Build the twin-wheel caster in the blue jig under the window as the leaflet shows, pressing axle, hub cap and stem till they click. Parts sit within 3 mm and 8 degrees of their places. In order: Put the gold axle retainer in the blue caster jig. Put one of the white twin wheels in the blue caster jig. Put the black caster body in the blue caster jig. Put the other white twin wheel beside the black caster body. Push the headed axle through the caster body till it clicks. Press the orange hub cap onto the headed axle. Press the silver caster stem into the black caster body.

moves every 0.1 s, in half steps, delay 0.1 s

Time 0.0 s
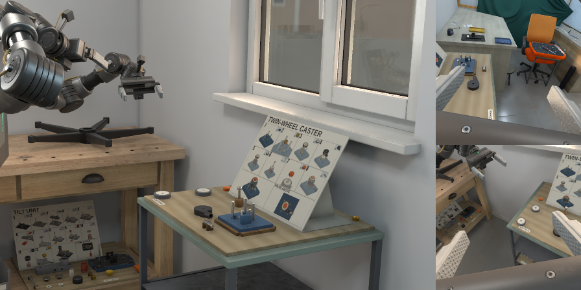C512 R412546689536544582593490465110e406542580 L440579783528523407404506473110e361589850

hold
B504500500
B514500500
B527500500
B540500501
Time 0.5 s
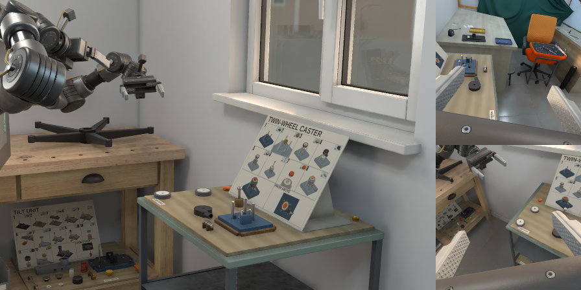C512 R414546690536544582593489465110e409542581 L442578784528523407404507473110e364589850

B550500501
B557500501
B560500501
B560500501
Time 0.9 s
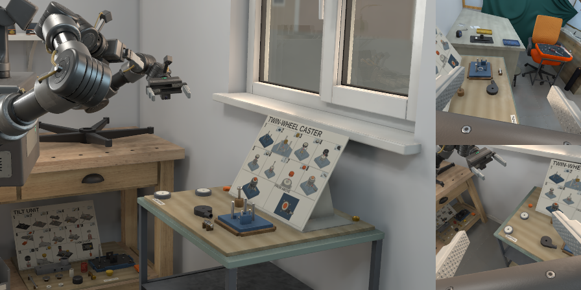C512 R439546693536544582593490465110e429542584 L466579787528523407404506473110e384589853

B556500501
B550500501
B540500501
B528500500
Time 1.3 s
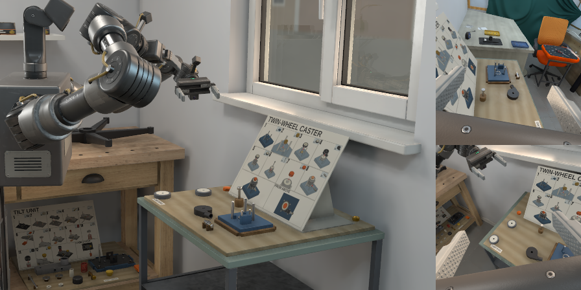C512 R463547697535544582593490465110e454542588 L489579791528523407404506473110e408589857

B514500500
hold
hold
hold
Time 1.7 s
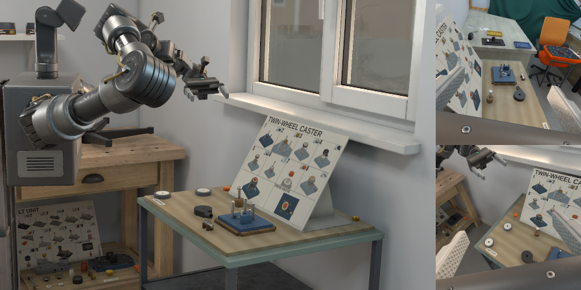C512 R467546698535544582593490466110e462542589 L494579792528523407404506473110e415589858

hold
hold
hold
hold
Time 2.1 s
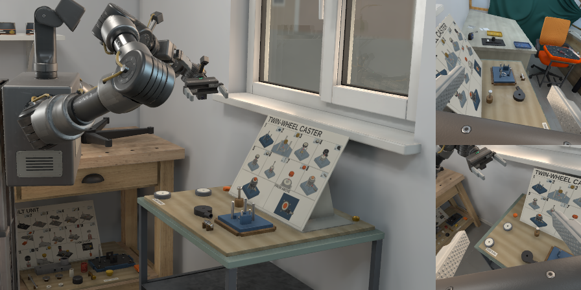C512 R467546698535544582593490465110e462542589 L494579792528523407404506472110e415589858

L499502501500498500500
L517520511500492500500
L537542525499484501500
L554568537497474503500
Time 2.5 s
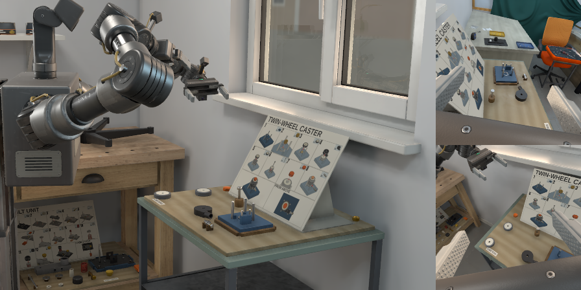C512 R467546698535544582593490465110e462542589 L496581793531523408405506469110e415590858

L561586544497466503500
L561596544497462503500
L559598545497460503500
L559598542496460501500
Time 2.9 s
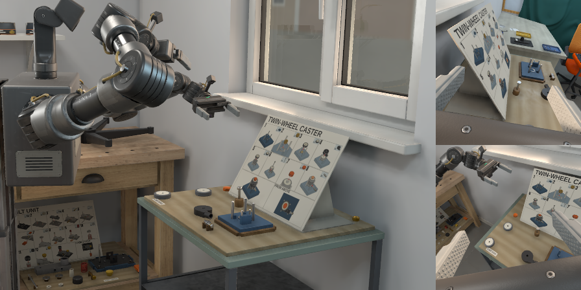C512 R467546698535544582593490465110e462542589 L508599802551522417414503449110e411598858

L559600542496460501500
L561602544496462501500
L557596545497464500500
L547578535499474501500
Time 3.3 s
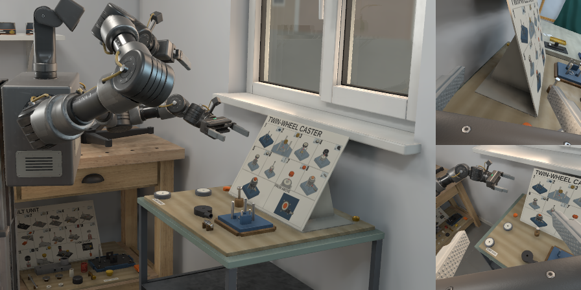C512 R467546698535544582593490465110e462542589 L520618810570521432430501428110e407610856

L535556527499484501500
L520530514500492500500
hold
hold
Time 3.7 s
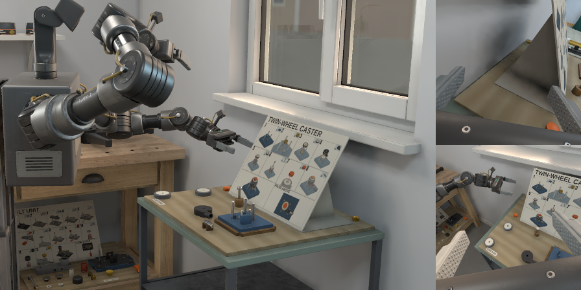C512 R467546698535544582593490465110e462542589 L526628815577521439438500422110e409615853

hold
L500500500
L497498500
L480490500504494507500
L456476501511488514500
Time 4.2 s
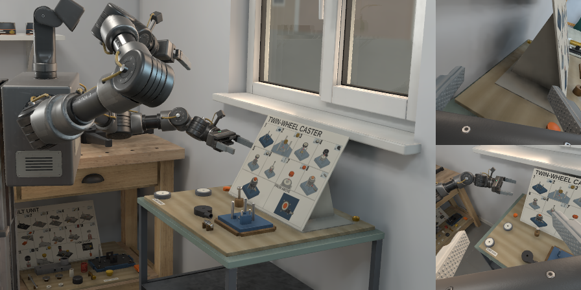C512 R467546698535544582593490465110e462542589 L526628815577521439438500422110e408616854

L431454502517478525500
L415434500520472534500
L408422499521468541500
L409424500521468544500
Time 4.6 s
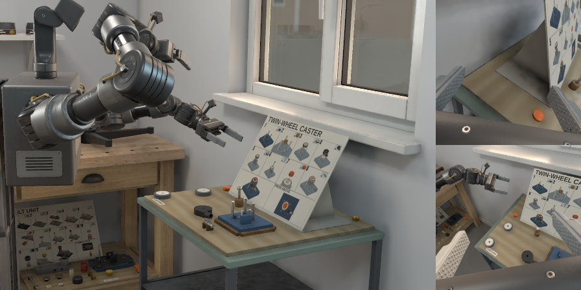C512 R467546698535544582593490466110e462542589 L514620815579539453449499414110e399606860

L421438503518470541500
L432452506516474535500
L438462506511478531500e541430496
L441472503509482525500e514422503
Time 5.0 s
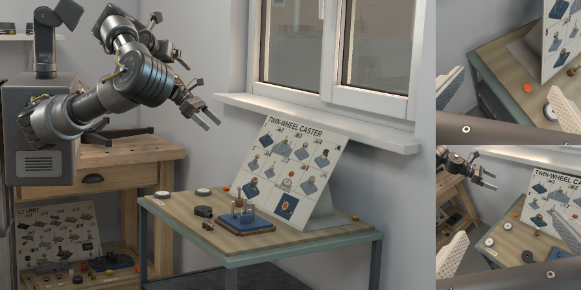C512 R467546698535544582593490465110e462542589 L497607816573564476469500405110e403591863

L445486501506488520500e493426507
L460496500503494514500e489454506
Le494478503
hold
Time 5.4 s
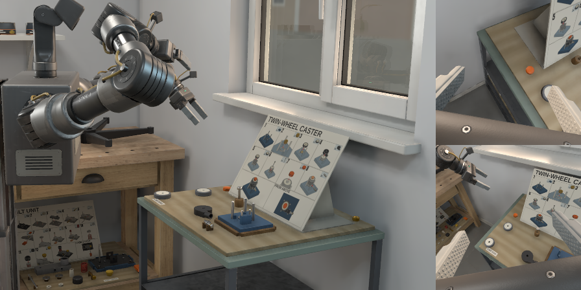C512 R467546698535544582593490465110e462542589 L487604816566574485478500402110e403578864

hold
L500500500500500500500
hold
B500500499
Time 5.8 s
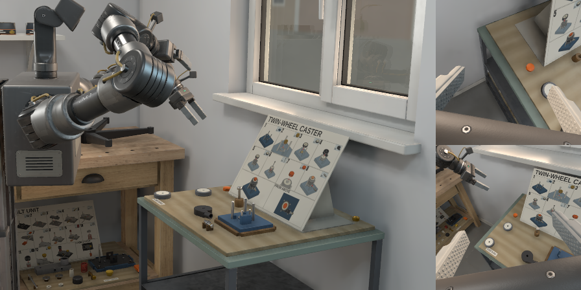C512 R467546698535544582593490465110e462542589 L487604816565574485478500402110e403577864

B500500494
B500500486
B500500476
L501500496 B500500468
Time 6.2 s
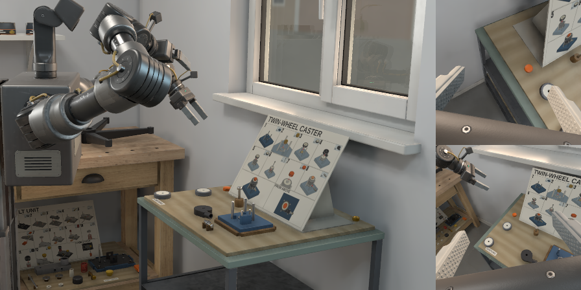C512 R467546696537544582593490464110e459542587 L488604814565574484476500403110e406577863

R500500494 B500500461
L501500496 B500500454
B500500447
B500500441
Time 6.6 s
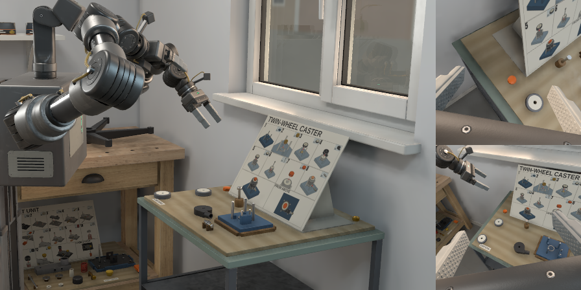C512 R465546684546544577588490453110e445542577 L500604799563574477465500406110e424577857

R499500499 B500500436
L500498497 B500500431
B500500426
B500500423
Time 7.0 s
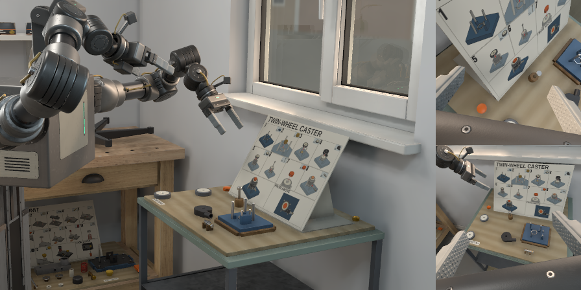C512 R459546666560544566577490437110e418542564 L516604771557574465447500415110e452577843

R499500499 B500500420
B500500419
B500500419
B500500418
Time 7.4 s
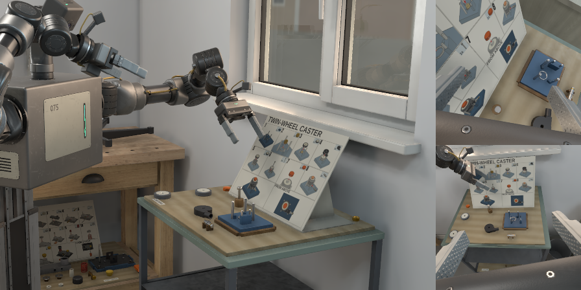C512 R446546644574544550560490420110e382542556 L527604733547574452429500430110e483577819

B500500419
B500500421
B500500425
B500500429
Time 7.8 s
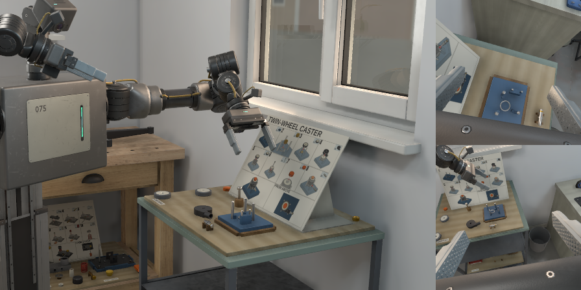C512 R428546627584544530538490408110e345542557 L529604693534574442414500450110e507577786

B500500433
B500500439
B500500445
B500500451
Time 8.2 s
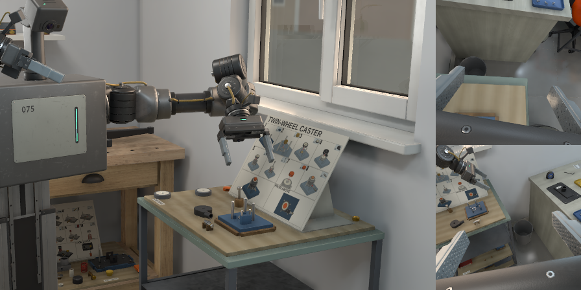C512 R411546616589544512518490402110e314542565 L522604660521574437405500469110e520577756

R501498501 L500500503 B500500458
B500500465
B500500473
R501500501 L503500503 B500500482
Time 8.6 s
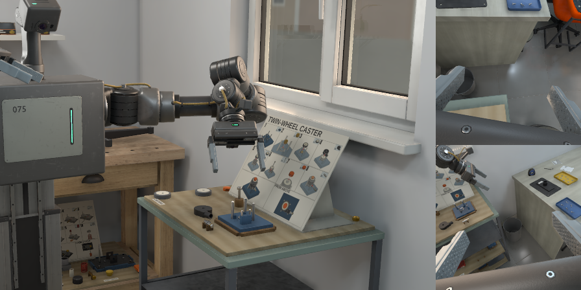C512 R398546611590544500505490401110e296542573 L515604639512574434402500482110e526577735

B500500490
R503500503 L503500503 B502500497
B508500500
B517500501
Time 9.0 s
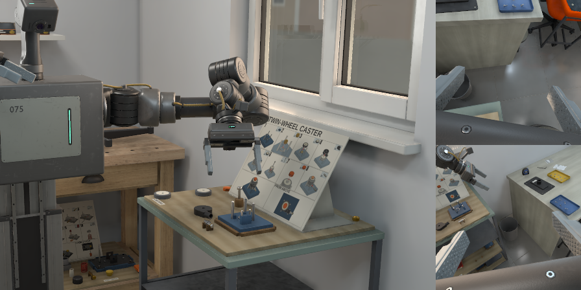C512 R395546610590544497501490401110e292542575 L512604634510574434401500485110e527577729

B527500500
B536500500
B544500500
B551500499
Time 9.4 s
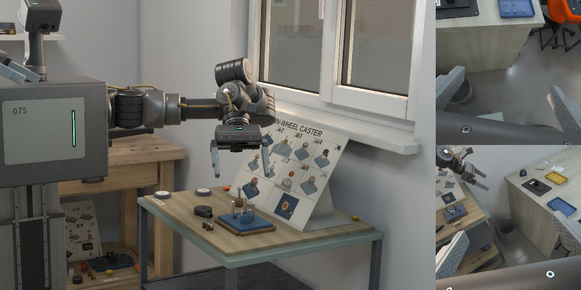C512 R400546601590544497501490401110e297542566 L518603625510574434401500485110e532577720

B557500499
B561500499
B564500499
B567500499
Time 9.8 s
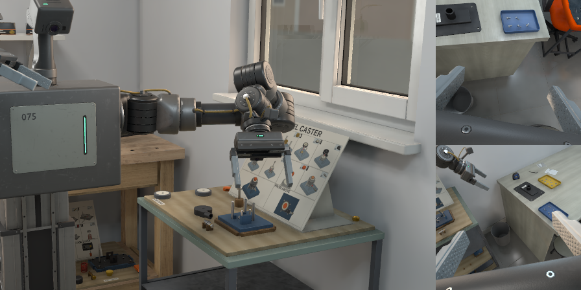C512 R412546579590544496501490401110e309542545 L530604603510574434401500485110e544577698

B569500499
B567500499
B565500499
B561500499
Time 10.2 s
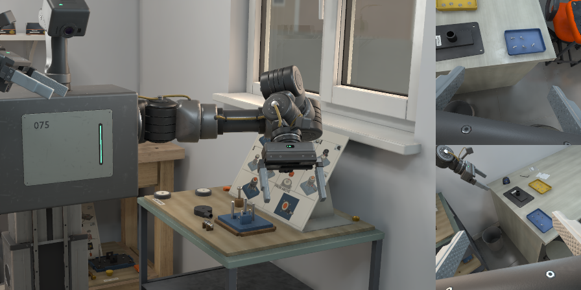C512 R427546552590544496501490401110e323542519 L545604576510574434401500486110e559577672

B557500499
B551500499
B543500499
B535500499
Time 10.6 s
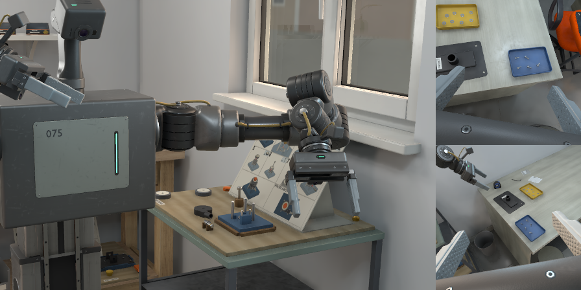C512 R439546530590544496501490401110e335542497 L557604554509574434401500486110e572577649

B527500500
B518500500
B508500500
B502500502
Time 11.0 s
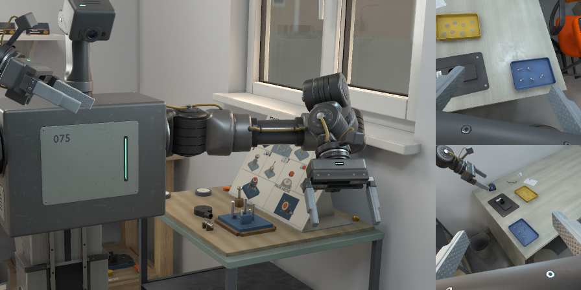C512 R445547519590544496501490400110e341542486 L563604543509575434401500486110e578577638

B500500507
B499500514
B499500520
L503502500 B500500526
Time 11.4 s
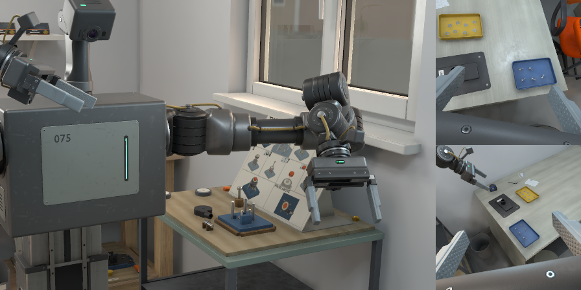C512 R447546520590544498502490401110e344542484 L564604546511574434401500484110e577577641

R503500500 B500500531
L500500503 B500500537
B500500542
B500500547
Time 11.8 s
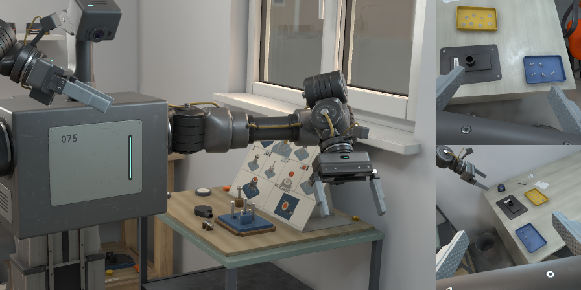C512 R456546523589544506512490401110e357542478 L570604559517574435403500475110e574577656

R501500501 L501500501 B500500552
B500500557
R501500501 B500500560
B500500565
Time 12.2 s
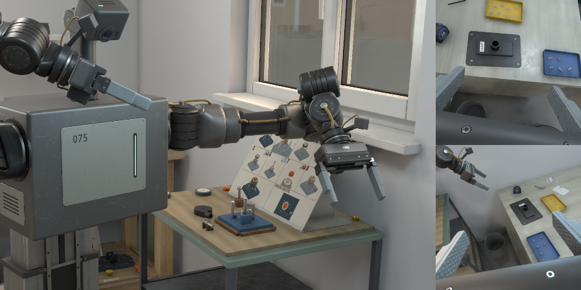C512 R470546530587544520527490404110e379542470 L577604584527574439408500460110e566577680

B500500569
B500500572
L500500503 B500500574
B500500577
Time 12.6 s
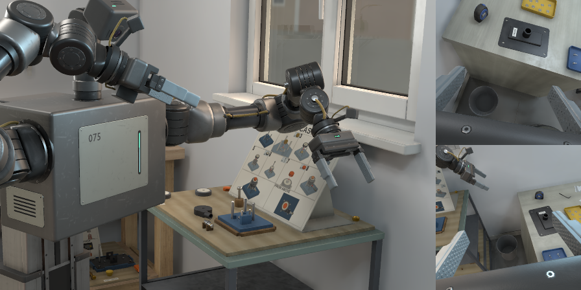C512 R487546543581544538547490412110e411542465 L580604618539574446419500442110e549577710

B500500579
B500500581
L497500500500498500500 B500500582
B500500583
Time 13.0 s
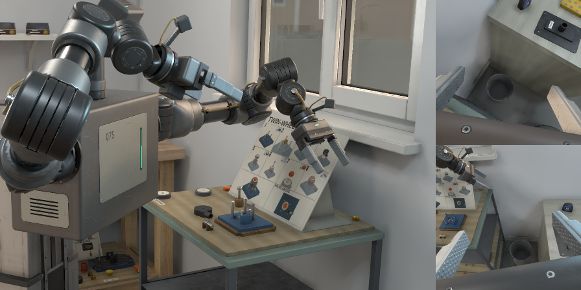C512 R503546562570544556566490426110e447542468 L575604658551574457435500424110e523577739

R499500501 L500498500 B500500584
L500498500 B500500586
B500500584
B500500584
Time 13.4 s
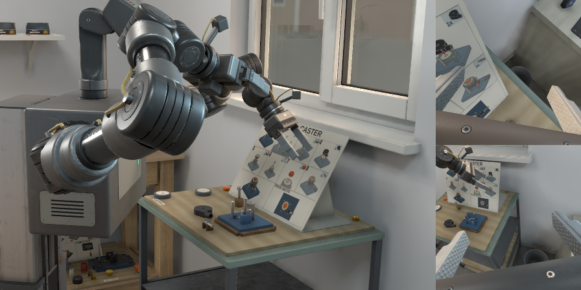C512 R514546586553544572583490445110e484542481 L559604697560574472457500410110e488577762

B500500582
B500500580
B500500579
B500500575
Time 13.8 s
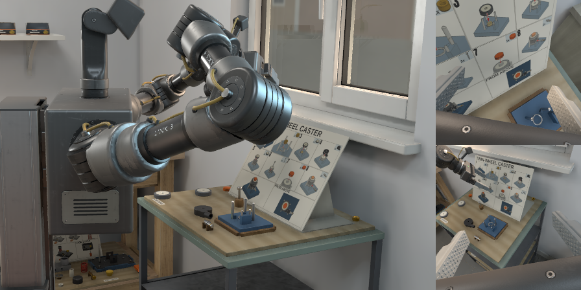C512 R518546611533544583594490468110e516542502 L534604730566574488482500402110e449577775

B500500573
B500500570
B500500566
B500500563
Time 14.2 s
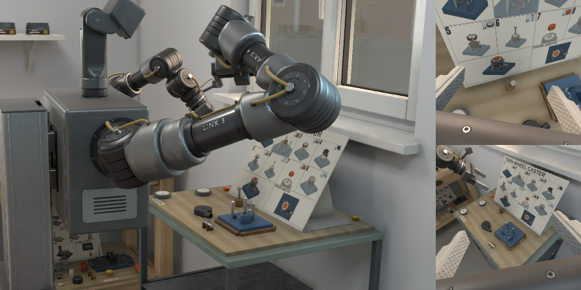C512 R517546634514544589599490490110e539542527 L506604753567574503504500400110e413577778

L501500499 B500500559
B500500553
R501500499 B500500548
B500500544
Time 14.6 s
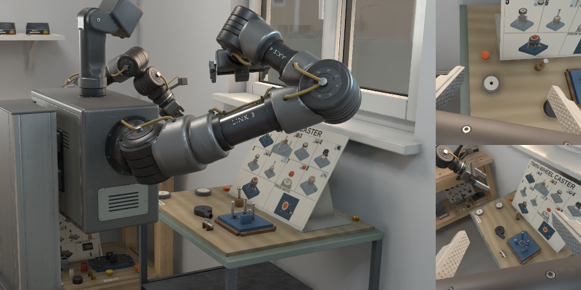C512 R512546651497544590599490508110e553542550 L480604766565574515522500402110e384577774

B500500538
L501498499 B500500533
L501500499500502500500 B500500527
R500500497 B500500522
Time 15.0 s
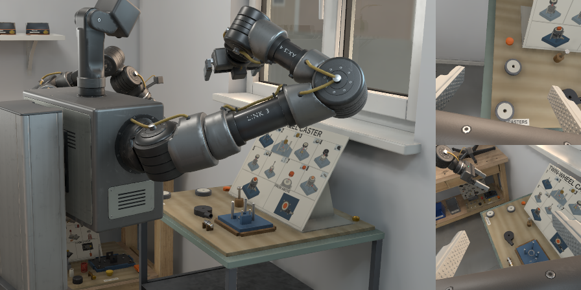C512 R507546662487544589597490520110e560542567 L461604773563574523534500406110e365577769

L501500499 B500500516
R501498496 B500500509
hold
R501500499
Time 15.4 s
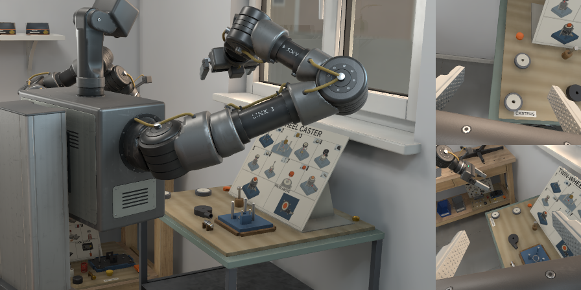C512 R505546667482544588596490525110e563542574 L453604775562574525538500407110e357577766

hold
hold
L500500500
hold
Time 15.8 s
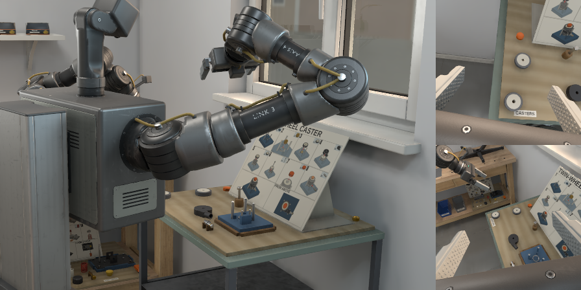C512 R505546666482544588596490525110e563542574 L453604775562574525538500407110e357577766

hold
R527508507497502500460
R555518515496504501460
R582536520493508501460
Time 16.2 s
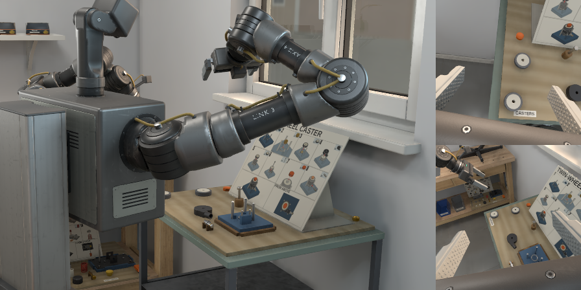C512 R508547667483545587596490524110e563543574 L453604774562574525538500407110e357577766

R595556515492512500460
R595574510492514500460
R589582507490514501466
R582588506490512501500
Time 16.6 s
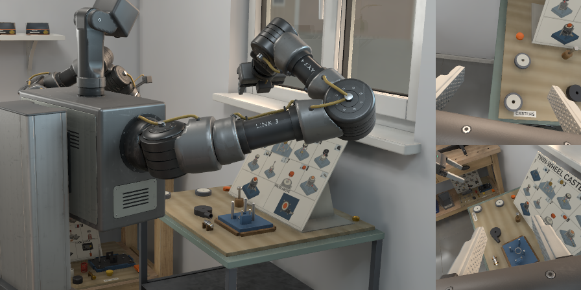C512 R526559670489550586598492517053e566553571 L454604775562574525538500407110e357577766

R576592506490512501500
R574598503489512500500
R574598503490514501500
R572598504490514501500e503550480
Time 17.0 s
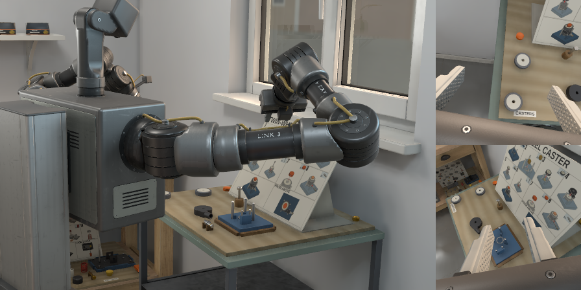C512 R541578671495556583599494510041e568565566 L453604775562574525538500407110e357577766

R569598507490512501500e500542486
R569598510490510501500
R569598513492510503500
R571598514492512503500
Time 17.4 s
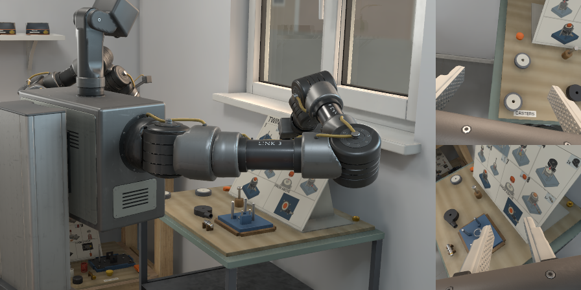C512 R555598673500562579600496503041e568575563 L453604775562574525538500407110e357577766

R571596517492512503500
R569592521493510501500
R571590525493510501500
R571588531493510501500
